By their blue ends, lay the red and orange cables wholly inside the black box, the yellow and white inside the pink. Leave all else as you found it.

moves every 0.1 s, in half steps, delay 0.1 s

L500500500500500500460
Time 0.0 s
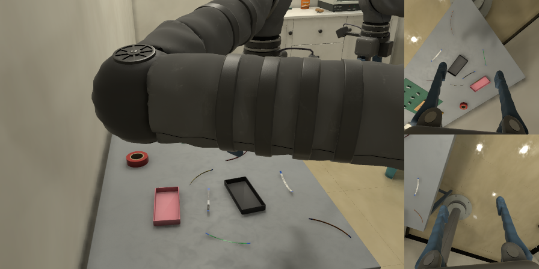C526 R606598494500600500571500571124e686541471 L525588419500600500429500429124e483536347

L508514503500502500460
L522538507500506500460
L539568510500512500500
L555596515500518500460
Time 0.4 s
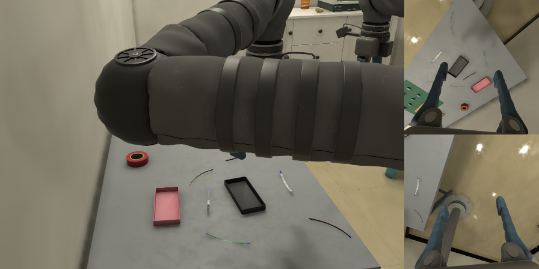C526 R606598494500600500571500571124e686541471 L526590419500600500429500430119e483537348

L564612517500520500460
L570620520500522500460
L573624520501522499460
L573624520501522499460
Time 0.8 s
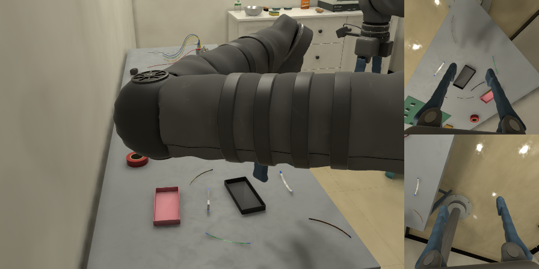C526 R606598494500600500571500570124e686541471 L536609422500600499421499439066e486545355

L570618520501520499460e532574547
L566610518503520500500e534570543
L555590515503516500500e530560532
L539568510503512500500
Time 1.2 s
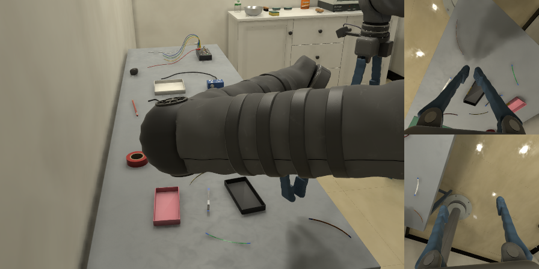C526 R606598494500600500571500570124e686541471 L548628425500600499414500449012e491557363

L524542505
hold
L506508500
hold
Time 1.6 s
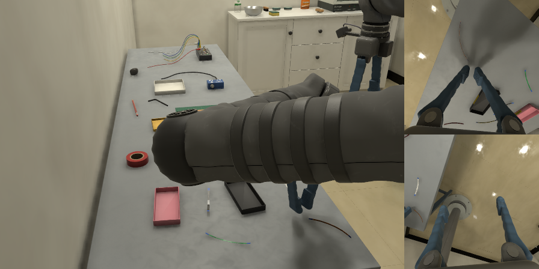C526 R606598494500600500571500570124e686541471 L551635426500600500412500452012e494562367

hold
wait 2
L508508485499502499500
L515516472
L518522467
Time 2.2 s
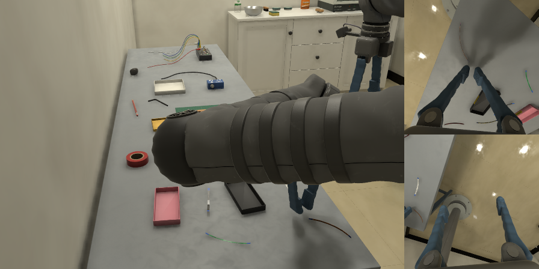C526 R606598494500600500571500570124e686541471 L552635426500600500412500452012e494562366

L515522475500502500500
L506518489
L500514503
L494510511
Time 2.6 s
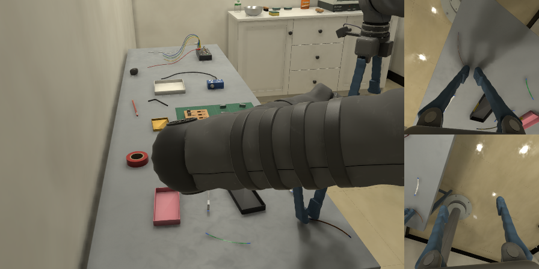C526 R606598494500600500571500570124e686541471 L554638422500600500412500453012e494565365

L494508514
L494506511
hold
L497496503
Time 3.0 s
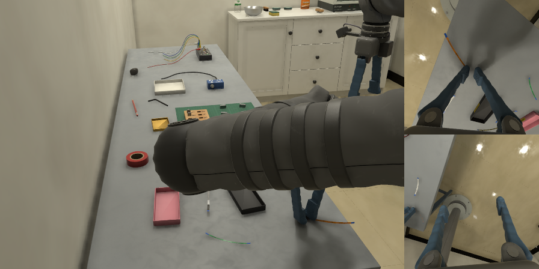C526 R606598494500600500571500570124e686541471 L553640424500600500412500453012e494565365

L499488501500494500500
L500482503500470500500
L498480504500440500500
L498486507500404500500e507528493
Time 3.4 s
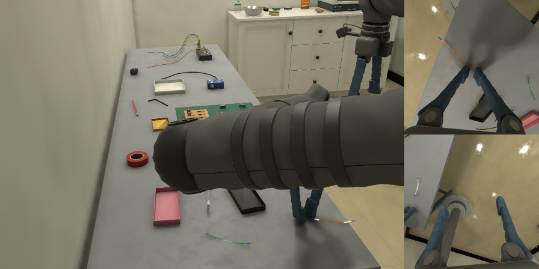C526 R606598494500600500571500570124e686541471 L553639424500600500412500452012e494565365

L498492507500380500500e512540492
L498498504499392501500e512538492
L497500503500422500500
L499500501500456500500
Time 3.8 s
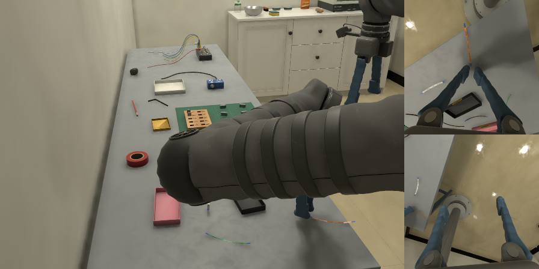C526 R606598494500600500571500570124e686541471 L553637425500600500454500411012e495569364

hold
hold
hold
hold
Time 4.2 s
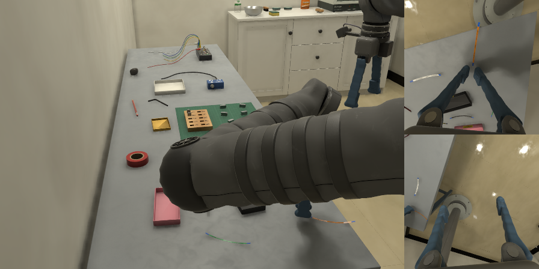C526 R606598494500600500571500570124e686541471 L553637425500600500472500404012e496571364

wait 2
L507510496500496500500
L513518493500492500500e504506504
L513522493500492500500e504502507
L509518498e501496507
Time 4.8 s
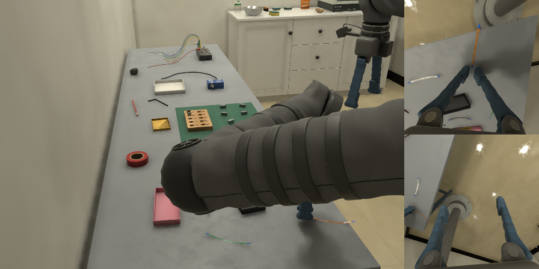C526 R606598494500600500571500570124e686541471 L554639424500600500475500403012e496572364

hold
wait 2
L500502500500500500488
hold
hold
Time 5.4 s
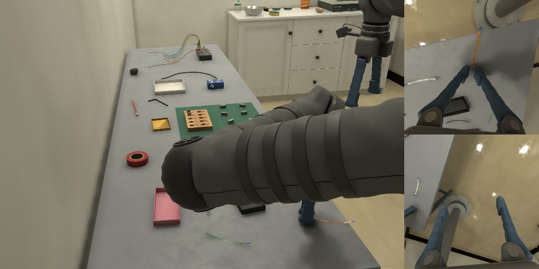C526 R606598494500600500571500570124e686541471 L555640424500600500476500403012e496571365

hold
hold
hold
L500498500
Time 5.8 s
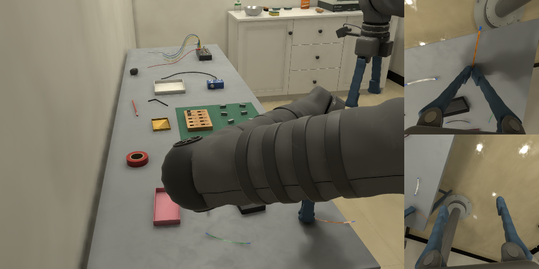C526 R606598494500600500571500570124e686541471 L555640424500600500476500403002e496571365

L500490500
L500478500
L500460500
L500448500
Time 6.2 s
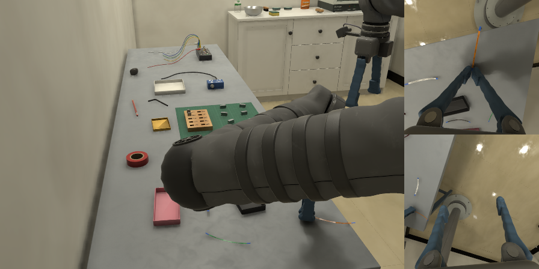C526 R606598494500600500571500570124e686541471 L555639424500600500476500403002e496571365

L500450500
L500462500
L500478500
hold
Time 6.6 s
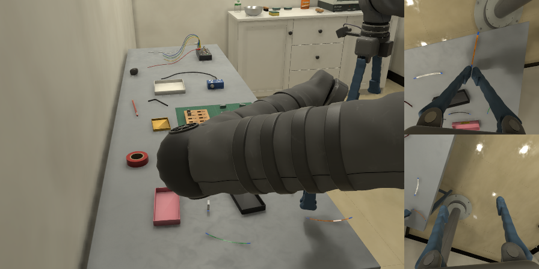C526 R606598494500600500571500570124e686541471 L555632424500600500476500403000e495567366

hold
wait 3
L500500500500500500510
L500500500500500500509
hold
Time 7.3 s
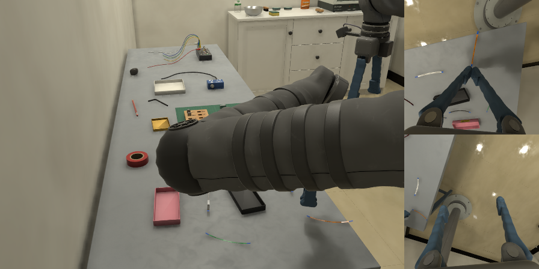C526 R606598494500600500571500570124e686541471 L555630424500600500476500403000e495566366

hold
hold
hold
L494508503500500500504
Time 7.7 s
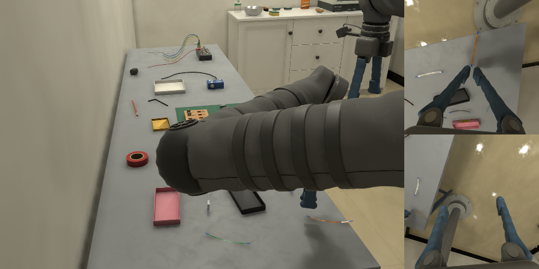C526 R606598494500600500571500570124e686541471 L555630424500600500476500403008e495566366

L484520504
L478528506
L478526506
L484518504
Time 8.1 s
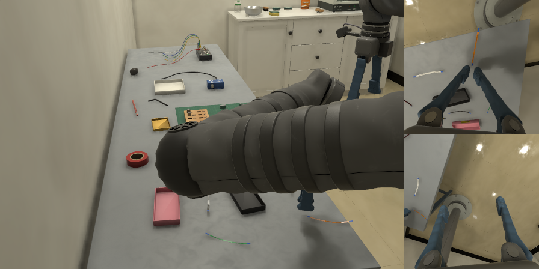C526 R606598494500600500571500570124e686541471 L553633425500600500476500403012e495567365

L491510502
L496506501
hold
hold
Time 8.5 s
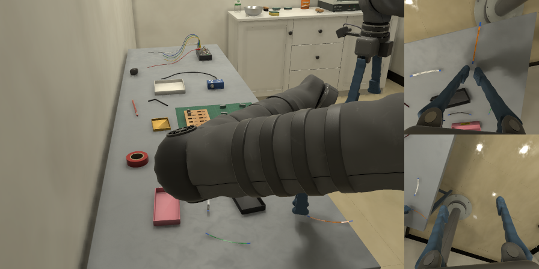C526 R606598494500600500571500570124e686541471 L551635425500600500476500403012e494567364

hold
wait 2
L506506497
L513512496
L516520496
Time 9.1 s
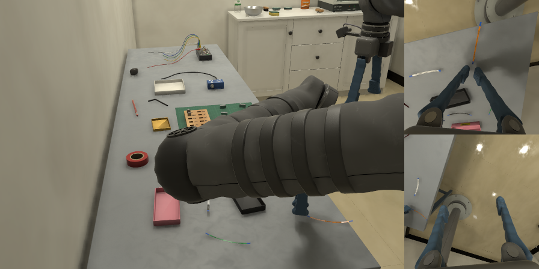C526 R606598494500600500571500570124e686541471 L551636425500600500476500403012e494567364

L513524496
L509524498
L506520497
hold
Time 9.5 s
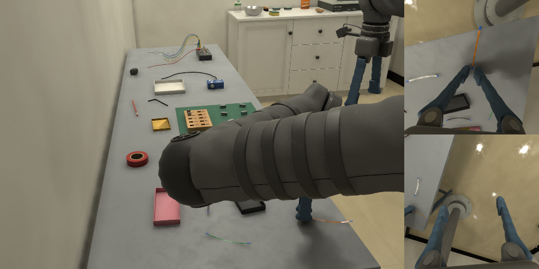C526 R606598494500600500571500570124e686541471 L553639425500600500476500403012e495570364

hold
L500502500
L500500500500500500488
hold
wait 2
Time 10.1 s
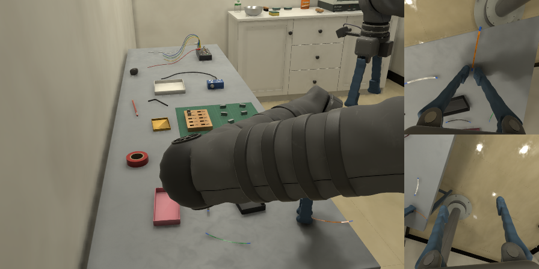C526 R606598494500600500571500570124e686541471 L554640425500600500476500403012e496570364

hold
hold
hold
L500492500
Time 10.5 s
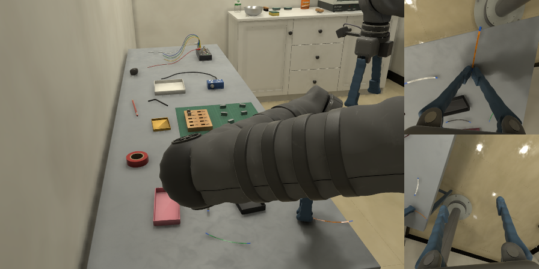C526 R606598494500600500571500570124e686541471 L554640425500600500476500403002e496570364

L500480500
L500462500
L500450500
L500452500
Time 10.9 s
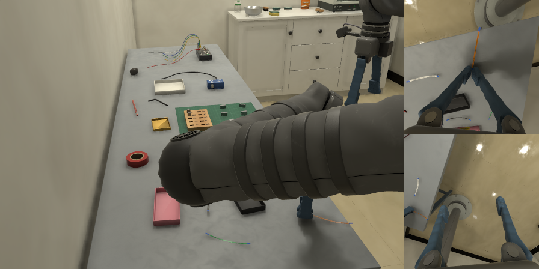C526 R606598494500600500571500570124e686541471 L554638425500600500476500403002e495569365

L500462500
L500476500
hold
hold
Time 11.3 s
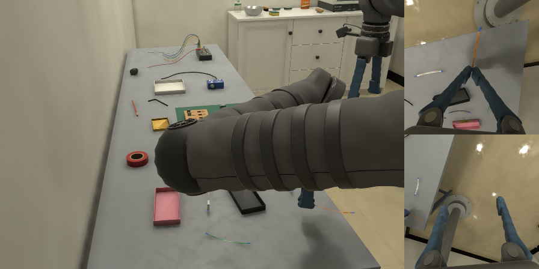C526 R606598494500600500571500570124e686541471 L554631425500600500476500403002e494565366

hold
hold
L489486502497480500500
L478472506496456498500e497500494
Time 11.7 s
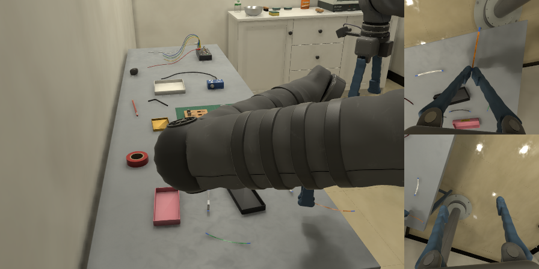C526 R606598494500600500571500570124e686541471 L554630425500600500476500403002e494565366

L463460513493428498500e496498493
L454456515490410501500e497498494
L447464516489398502500
L447474516487392504500
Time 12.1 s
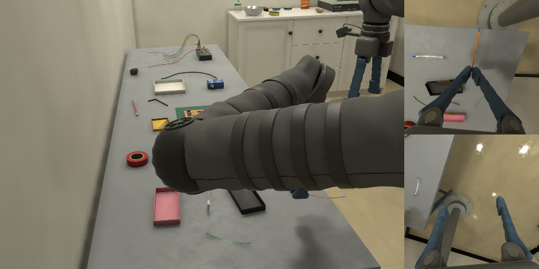C526 R606598494500600500571500570124e686541471 L549625426501600497508497400002e494564365

L444488516487390507500e499496501
L445494517485390508500e500494503
L445498517487390509500e498492504
L445500517487390512500e500490506
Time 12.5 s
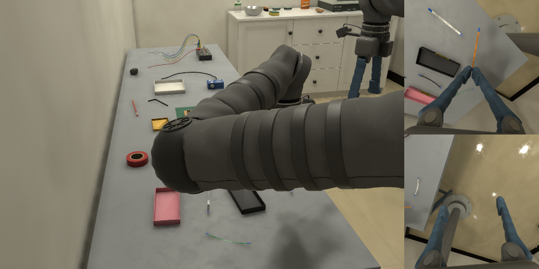C526 R606598494500600500571500570124e686541471 L540622429503599490564491424002e494564365

L445506517485390514500e500490506
L445512517485390514500e501488510
L447516516487396515500
L451516515487408515500
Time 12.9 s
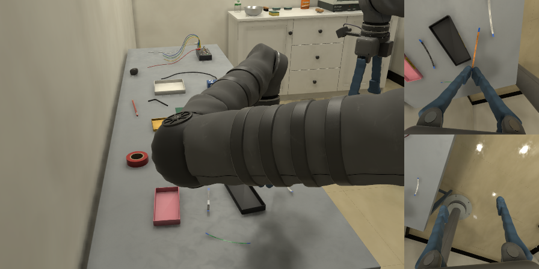C526 R606598494500600500571500570124e686541471 L531623432504599484597492476002e494563366

L463514510490428512500e502494509
L474514507492450510500
L486530505497472506500
L494552503
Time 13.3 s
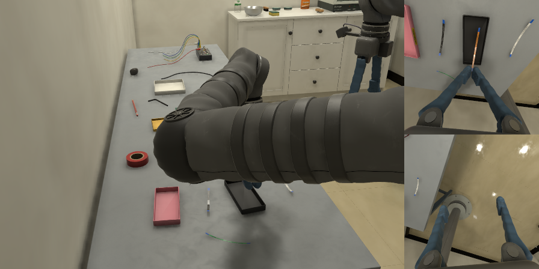C526 R606598494500600500571500570124e686541471 L524625434506598480598498520002e494562367

L497560500
L500554500
L500538500501500501500
L500524500
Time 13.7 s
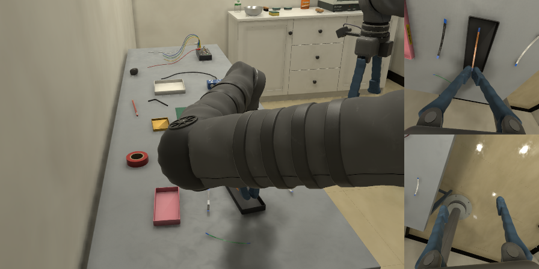C526 R606598494500600500571500570124e686541471 L524633434506598479597500526002e495566367

hold
hold
hold
hold
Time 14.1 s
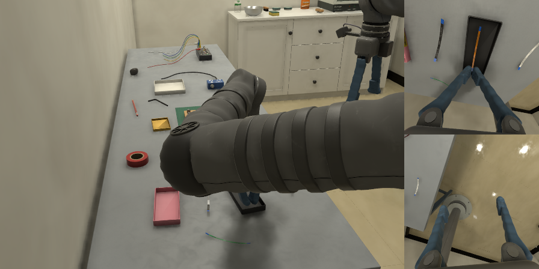C526 R606598494500600500571500570124e686541471 L524636434505598480597500526002e496567367

L500500500500500500510
L500500500500500500503
L500492500
L500480500
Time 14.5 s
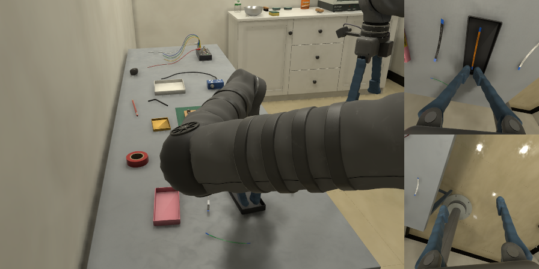C526 R606598494500600500571500570124e686541471 L524636434505598480597500526016e496567367

L497470514503506500503
L490472539508516503500
L481478574514530509500
L474486605519544512500
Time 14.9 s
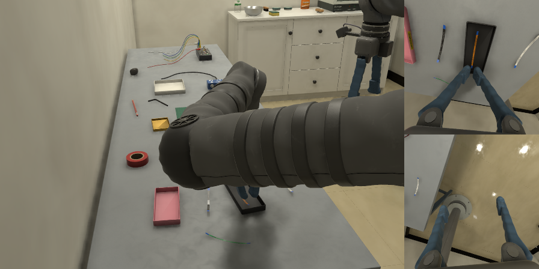C526 R606598494500600500571500570124e686541471 L523632437504598482598500521008e496565368

L469492626522552518500e534468569
L466496637523556519500e541468574
L464496641523558522500
L465498643522560524500e551468573
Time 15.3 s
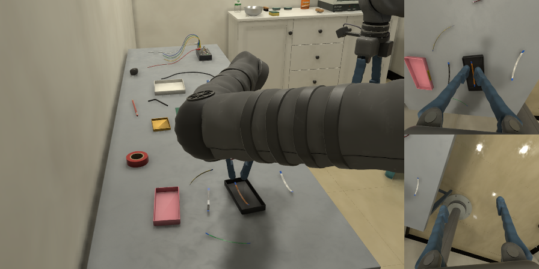C526 R606598494500600500571500570124e686541471 L518631454493599492600507498012e501560379

L467502639520558528500
L467510630517554528500
L473516609514546525500
L479518581510534520500
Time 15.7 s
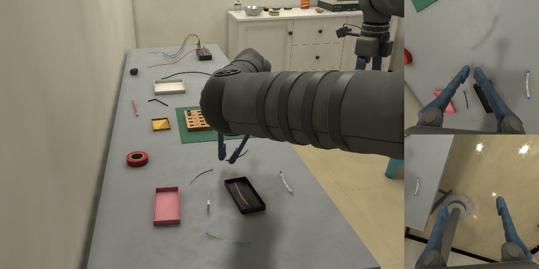C526 R606598494500600500571500570124e685541471 L512632479478597508591523465012e510556391

L488514552507522513500
L495510527
hold
hold
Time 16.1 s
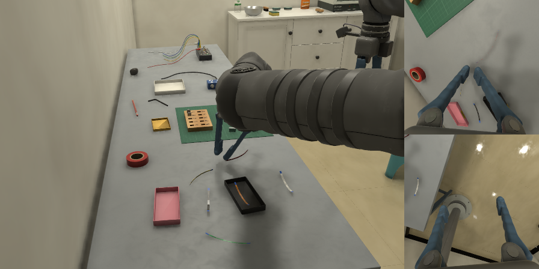C526 R606598494500600500571500570124e686541471 L510634487473595514584530455012e516557396

hold
hold
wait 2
L502508517
L504514531500502500500
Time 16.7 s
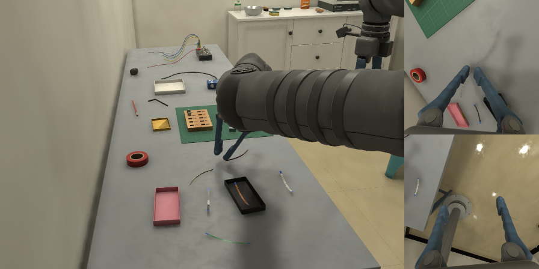C526 R606598494500600500571500570124e686541471 L510634487473595514584531455012e516557396

L507520534
L505522526
L500518511
L496514498503500500500
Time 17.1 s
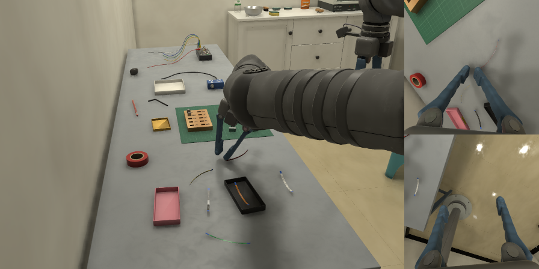C526 R606598494500600500571500570124e686541471 L511637492473595514584530454012e522559401

L493510490
L491508487
L492506488
hold
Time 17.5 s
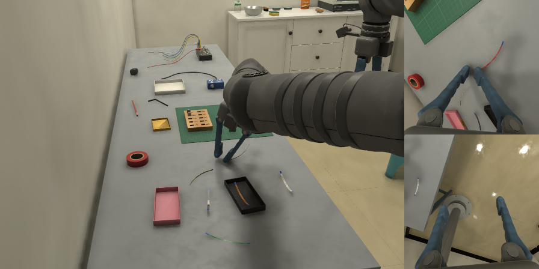C526 R606598494500600500571500570124e686541471 L510639491473595515583531454012e521560399

L499496496
L499488499
L499480499
L500476506502500496500
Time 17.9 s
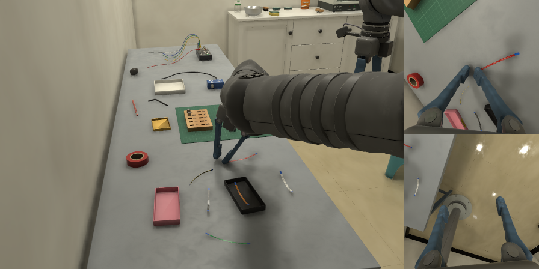C526 R606598494500600500571500570124e686541471 L510639490473595515583531454012e520560398

L506484530512502481500
L512494554521504464500
L512512551521504467500
L507522534
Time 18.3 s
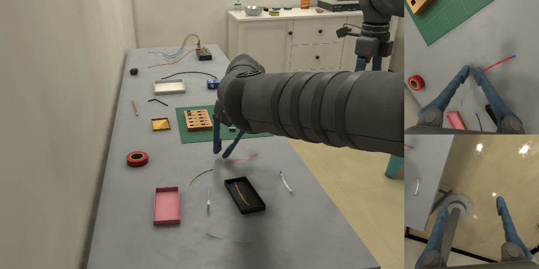C526 R606598494500600500571500570124e686541471 L510636494481596520585526455012e519560398

L504522510508502490500
L500514497
L499506487
L499504484
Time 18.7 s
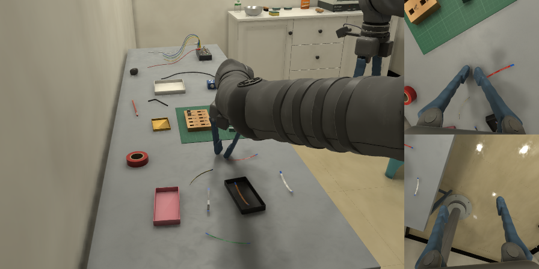C526 R606598494500600500571500570124e686541471 L511639497491596526587521455012e520562398

L501502483
L504502483
L504500483
L505500482
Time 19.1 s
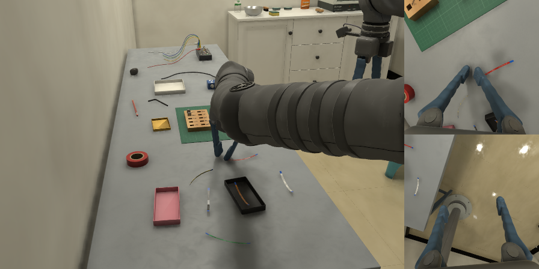C526 R606598494500600500571500570124e686541471 L511639495491596526587521455012e517563395

L506500483
L506498483
L505492490
L503486494499502499500
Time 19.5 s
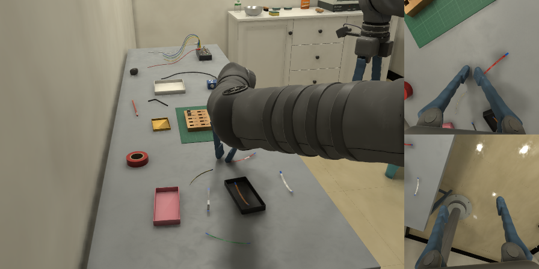C526 R606598494500600500571500570124e686541471 L512639492491596527587521455012e514564392

L498482489493514495500
L498484477488528490500
L497490462481548482500
L498498453478558476500
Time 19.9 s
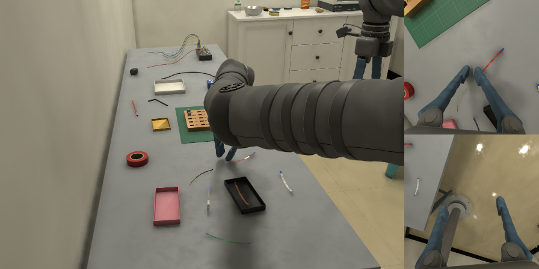C526 R606598494500600500571500570124e686541471 L512637490494597524585518450012e512562392

L499500460483554478500
L501500472488540484500
L502500485493522490500
hold
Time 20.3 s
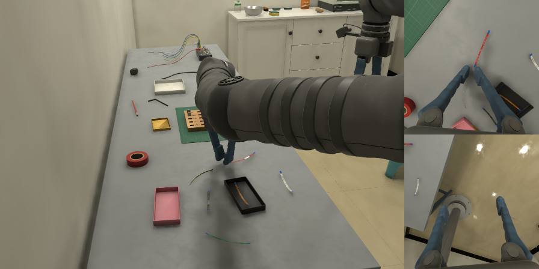C526 R606598494500600500571500570124e686541471 L512636484509598515570504428012e512559392

hold
hold
hold
hold
hold
